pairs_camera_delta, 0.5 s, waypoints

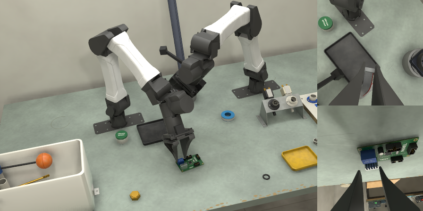R 73 174 1312, 30 95 3, 91 -29 28, 28. L 38 -79 1373, -43 48 77, 54 -54 64, 16. Camera 984, -8 -79 -61

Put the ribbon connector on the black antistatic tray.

R: position x=-63 y=-14 z=-30 rotation rx=+0.5 ry=+2.3 rz=-0.2 | L: position x=-17 y=+39 z=+10 rotation rx=+1.0 ry=-2.1 rz=-2.5 grip=-10
